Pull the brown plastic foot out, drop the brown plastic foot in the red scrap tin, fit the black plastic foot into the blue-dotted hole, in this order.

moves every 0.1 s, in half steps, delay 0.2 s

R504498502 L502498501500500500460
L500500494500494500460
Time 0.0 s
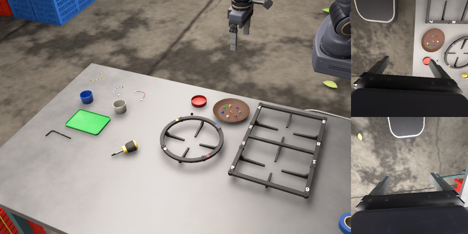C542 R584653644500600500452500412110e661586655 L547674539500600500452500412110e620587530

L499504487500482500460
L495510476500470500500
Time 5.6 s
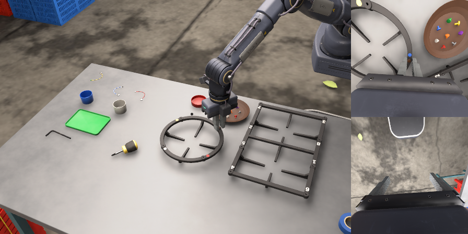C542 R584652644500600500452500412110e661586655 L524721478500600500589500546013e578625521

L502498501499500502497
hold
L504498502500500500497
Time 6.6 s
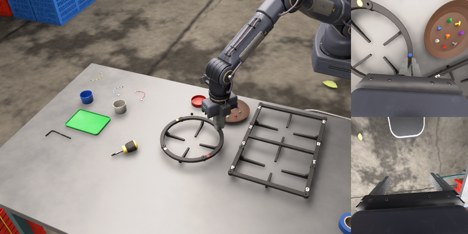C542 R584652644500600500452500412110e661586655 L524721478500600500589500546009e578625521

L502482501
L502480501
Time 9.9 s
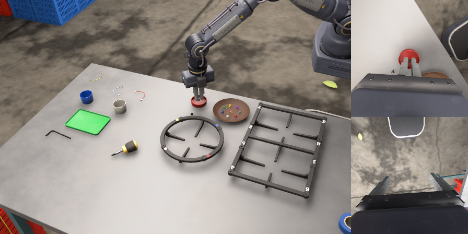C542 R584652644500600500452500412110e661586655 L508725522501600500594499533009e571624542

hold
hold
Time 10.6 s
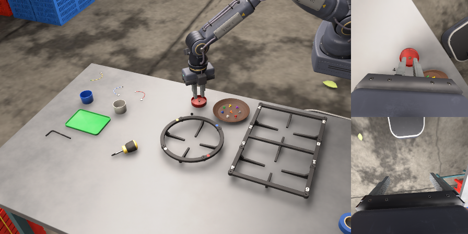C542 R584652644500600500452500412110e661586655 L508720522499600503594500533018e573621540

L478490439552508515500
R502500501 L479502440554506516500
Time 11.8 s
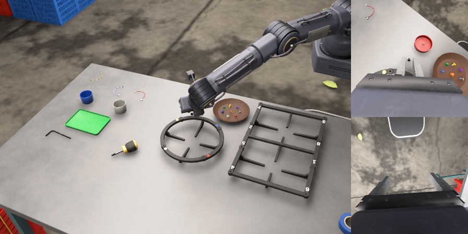C542 R584653644500600500452500412110e661586655 L501721504485579560597501524018e575655508

L501502507
L500510511
L499516513
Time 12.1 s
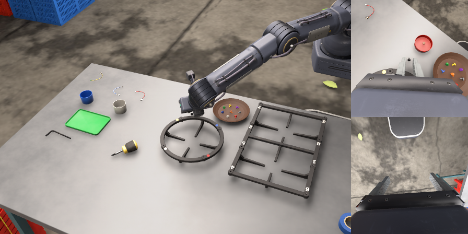C542 R584653644500600500452500412110e661586655 L501721504485579559597501524018e575655508

L500518511
L501516507
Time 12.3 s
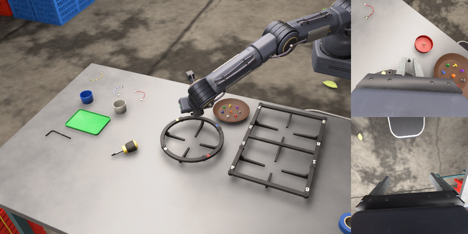C542 R584653644500600500452500412110e661586655 L501723505485579559597501524018e575655509

L501512503
L502508501
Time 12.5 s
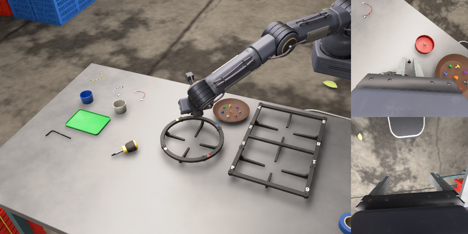C542 R584653644500600500452500412110e661586655 L500725506485579559597500524018e574656509

L504504502
hold
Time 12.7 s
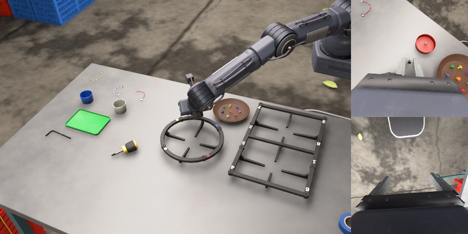C542 R584653644500600500452500412110e661586655 L500727506485579559597501524018e574658509

hold
hold
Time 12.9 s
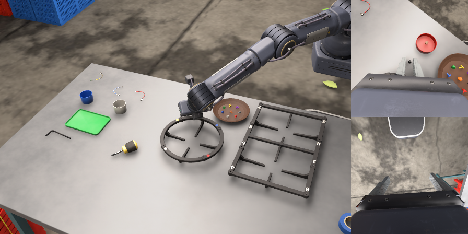C542 R584653644500600500452500412110e661586655 L500727506485579559597501524018e574658509

L504498502500500500496
hold
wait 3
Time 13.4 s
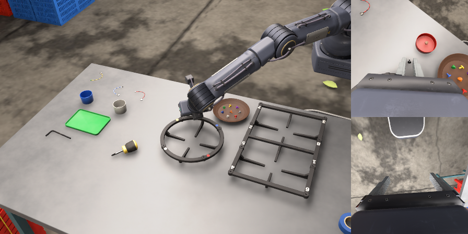C542 R584653644500600500452500412110e661586655 L500728506485579559597500524018e574658509

L502496501500500500496
hold
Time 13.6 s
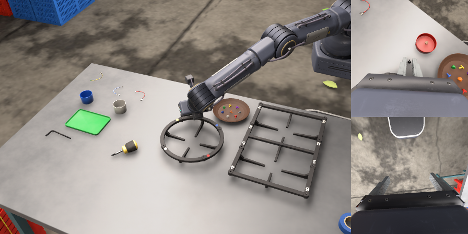C542 R584653644500600500452500412110e661586655 L500728506485579559597500524014e574658509

L504498502500500500497
hold
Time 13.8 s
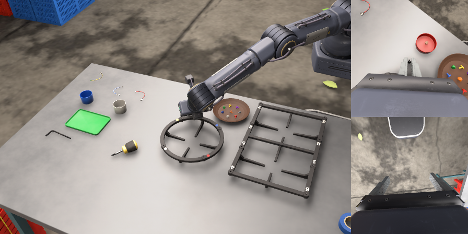C542 R584653644500600500452500412110e661586655 L500727506485579559597500524010e574658509

hold
L502494501
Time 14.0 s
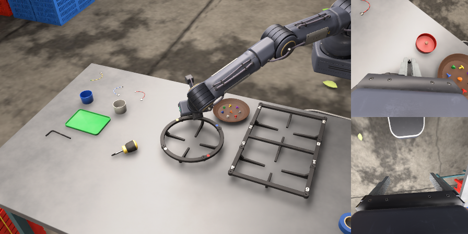C542 R584653644500600500452500412110e661586655 L500727506485579560597500524009e574658509

L502488501
L504480502
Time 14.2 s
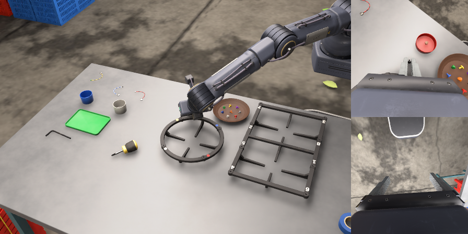C542 R584653644500600500452500412110e661586655 L500727506485579560597500524009e574658509

L504474502
L504472502
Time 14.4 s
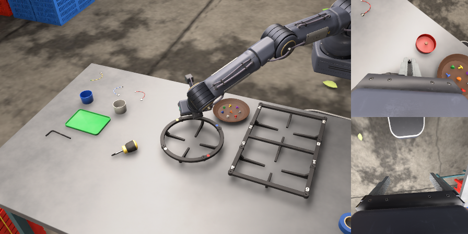C542 R584653644500600500452500412110e661586655 L500726506485579560597500524009e574658509

L504478502
L502482501
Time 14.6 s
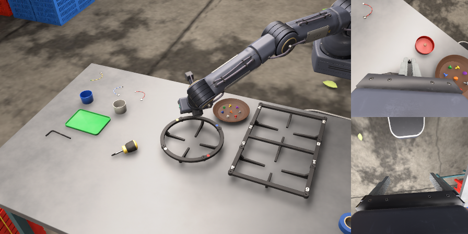C542 R584653644500600500452500412110e661586655 L500723506485579559597500524009e574656509

hold
L504496502
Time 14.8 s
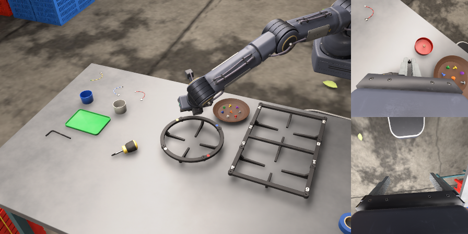C542 R584653644500600500452500412110e661586655 L500722506485579559597500524009e574654509

hold
hold
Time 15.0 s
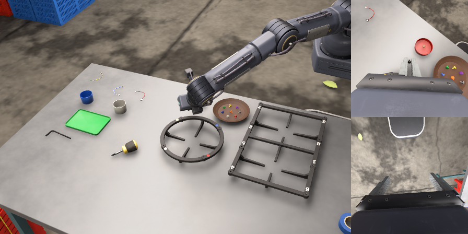C542 R584653644500600500452500412110e661586655 L500721506485579559597500524009e574654509

L507486499494506500500
L511474494486514498500
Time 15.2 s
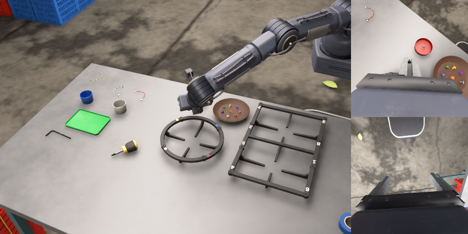C542 R584653644500600500452500412110e661586655 L500721506485579559597500524009e574653509

L515464491477520497500
L517462485471524497500
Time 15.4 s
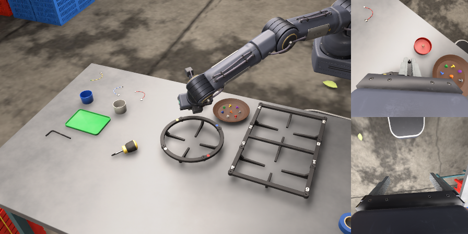C542 R584653644500600500452500412110e661586655 L501719506487581557598501521009e574653510

L526468478466530499500
L534480471462534502500
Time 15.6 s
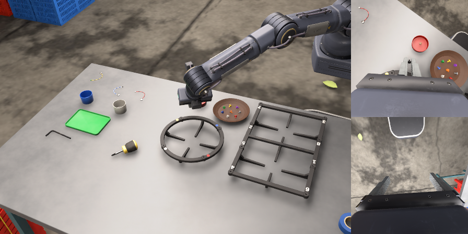C542 R584653644500600500452500412110e661586655 L502717505491585552599501515009e574649512

L537488463460534503500
L537494461460534503500
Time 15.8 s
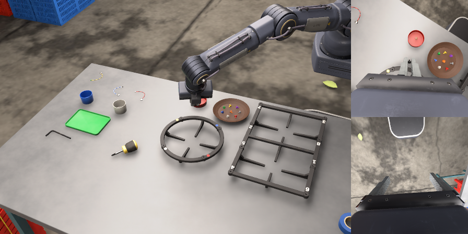C542 R584653644500600500452500412110e661586655 L505713501498592539600502500009e574644514

L537498461461534506500
L537500461461534510500
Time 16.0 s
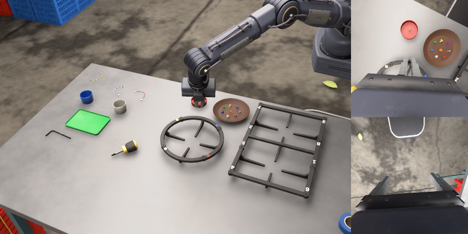C542 R584653644500600500452500412110e661586655 L509712497501597524599502487009e575635518

L538500459464532513500
L538498459465532516500
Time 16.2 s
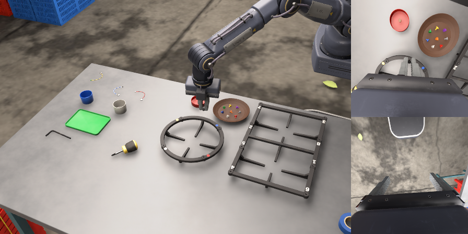C542 R584653644500600500452500412110e661586655 L513712493500600510596502474009e577628521

L536498461465534518500
L535498462465534518500
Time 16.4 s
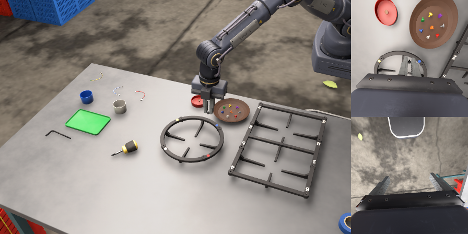C542 R584653644500600500452500412110e661586655 L516713489497600500593503465009e580620523

L532500470467530517500
L528502475470528516500
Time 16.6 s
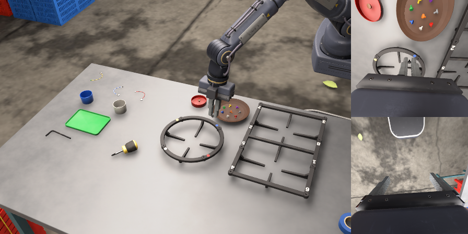C542 R584653644500600500452500412110e661586655 L520713484487598485586503450009e584613525

L518504483475524514500
L511508489480518511500
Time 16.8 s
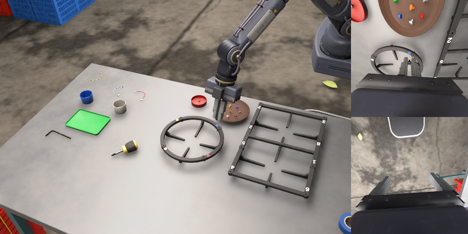C542 R584653644500600500452500412110e661586655 L523713481479595475580502440009e587609526

L504508495489512506500
L502506501494506504500
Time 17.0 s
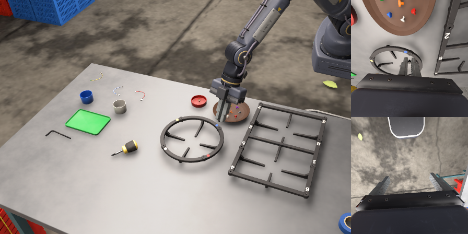C542 R584653644500600500452500412110e661586655 L525714479474592470575500434009e589606527

hold
hold
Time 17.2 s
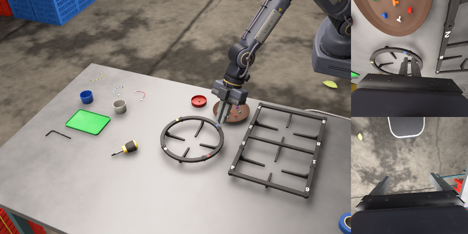C542 R584653644500600500452500412110e661586655 L525715479469589467572499430009e589606528

hold
hold
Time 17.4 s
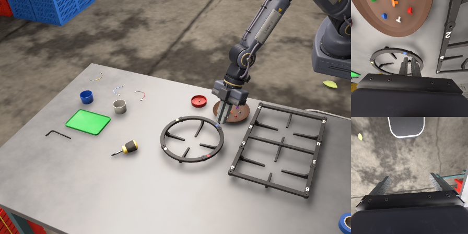C542 R584653644500600500452500412110e661586655 L525715479469589467572499430009e589606528

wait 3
L502500501
L503504499
L503508499
L502508501
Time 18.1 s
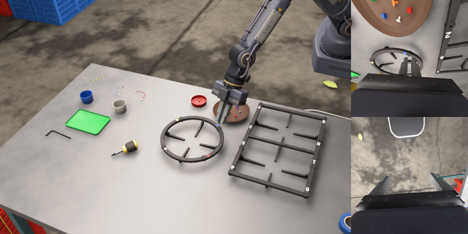C542 R584653644500600500452500412110e661586655 L525716479469589467572499430009e589607528

L502508501
L502506501
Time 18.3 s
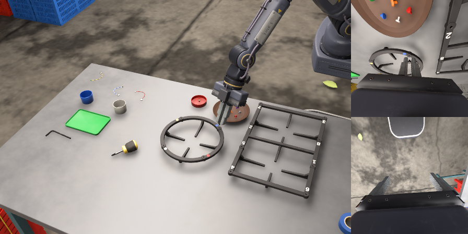C542 R584653644500600500452500412110e661586655 L525717478469589467572499430009e588607528

L502506501
L502506501
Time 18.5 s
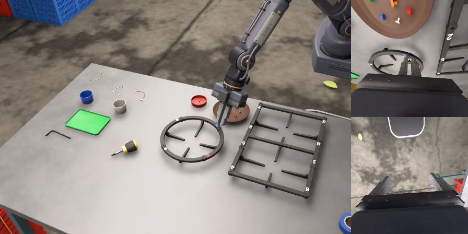C542 R584653644500600500452500412110e661586655 L525718479469589467572499430009e587608528

L502508501
L502508501
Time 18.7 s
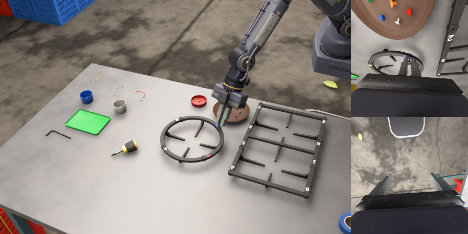C542 R584653644500600500452500412110e661586655 L525719479469589467572499430009e587608528

L502506501
L502504501
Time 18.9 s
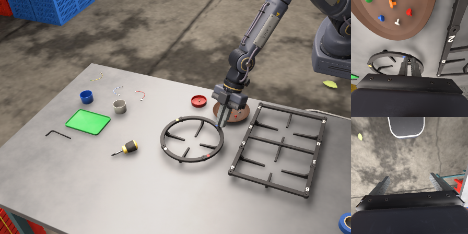C542 R584653644500600500452500412110e661586655 L525720478469589467572499430009e586609528

hold
L502498501
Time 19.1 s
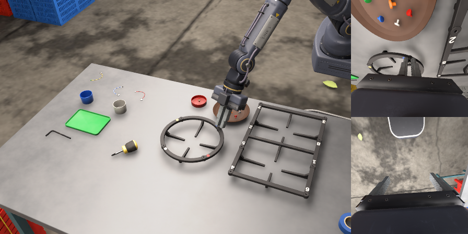C542 R584653644500600500452500412110e661586655 L525720478469589467572499430009e586609528

hold
hold
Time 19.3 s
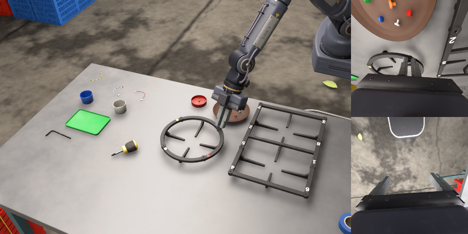C542 R584653644500600500452500412110e661586655 L525721478469589466572499430009e586610528

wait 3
L502498501500500500506
hold
hold
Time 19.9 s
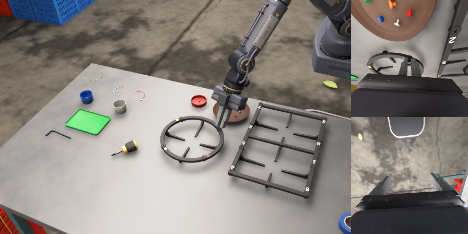C542 R584653644500600500452500412110e661586655 L525721478469589467572499430009e586609528

hold
hold
hold
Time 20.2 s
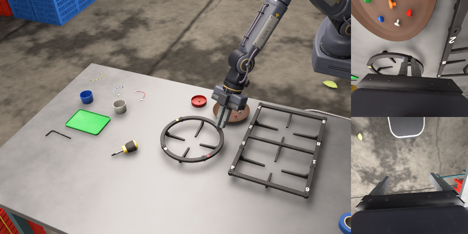C542 R584653644500600500452500412110e661586655 L525721478469589467572499430011e586609528

L504496502501500498500
L503496499507500492500
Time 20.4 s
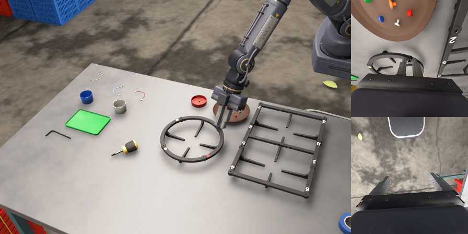C542 R584653644500600500452500412110e661586655 L525721478469589467572499430015e586610528

L501494498514500486500
L501492498520500482500
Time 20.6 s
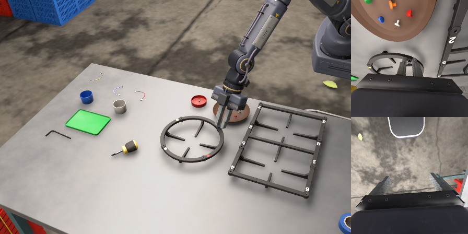C542 R584653644500600500452500412110e661586655 L525721479470590468572498430015e586609528

L502492501524500479500
L502490501524500478500
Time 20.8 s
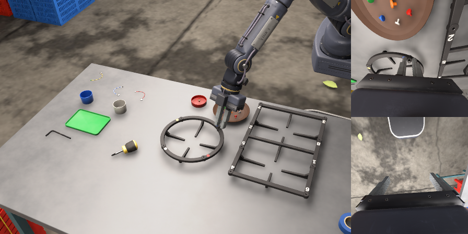C542 R584653644500600500452500412110e661586655 L524720478476593473572499430015e587610524

L500490500525500476500
L500490500525500476500
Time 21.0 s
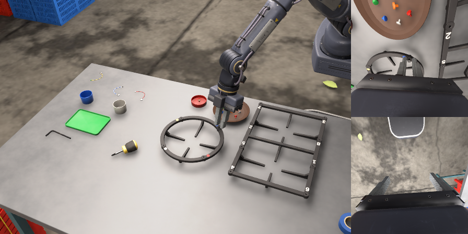C542 R584653644500600500452500412110e661586655 L524719478483597482572499430015e587612521

L502490501524500479500
L500490506513500488500
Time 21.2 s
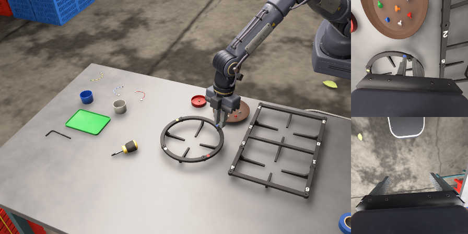C542 R584653644500600500452500412110e661586655 L524718478493599491571499430015e586616518

L496492509
L491496511
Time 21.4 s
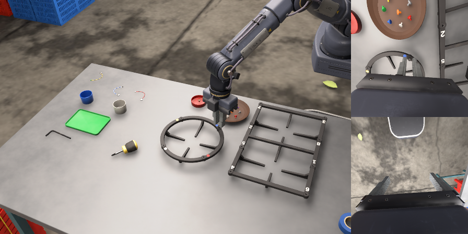C542 R584653644500600500452500412110e661586655 L524718478499600498571499430015e584621515

L492500510
L498506506
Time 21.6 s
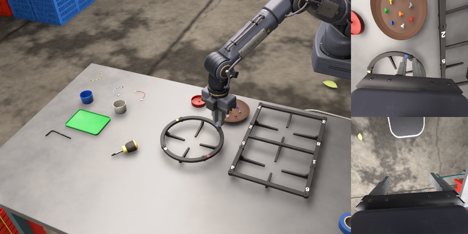C542 R584653644500600500452500412110e661586655 L523717479500600499571499430015e583622515

L502510501
L504510502
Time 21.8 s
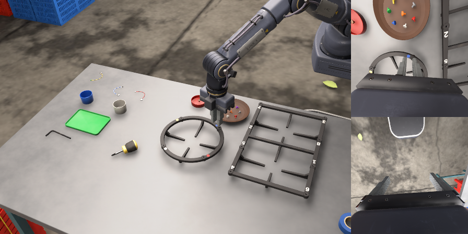C542 R584653644500600500452500412110e661586655 L522717480500600499571499430015e582622516

L502508501
L502506501
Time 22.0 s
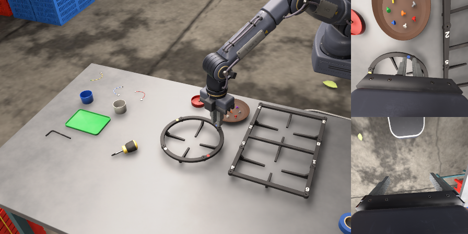C542 R584653644500600500452500412110e661586655 L522719480500600499571499430015e582623515

L502508501
L503508499
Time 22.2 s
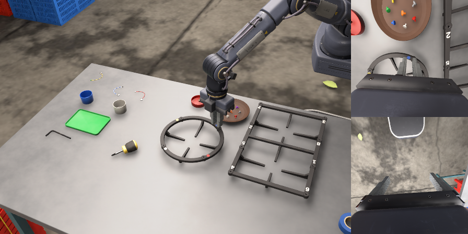C542 R584653644500600500452500412110e661586655 L522720480500600499571499430015e582623515

L503508499
hold
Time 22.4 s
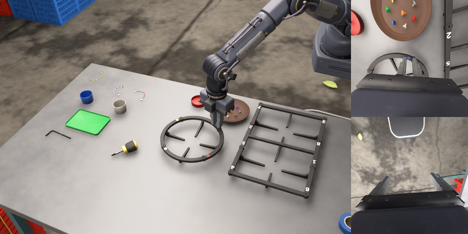C542 R584653644500600500452500412110e661586655 L522720480500600499571499430015e582624515

hold
L502502501500500500525
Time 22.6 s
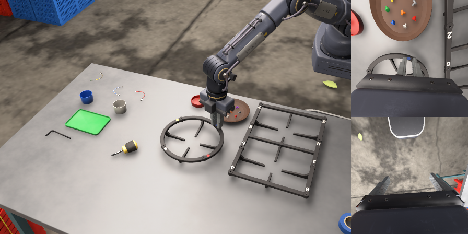C542 R584653644500600500452500412110e661586655 L522721480500600499571499430015e582624515

L502492501
L502478501
L502458496
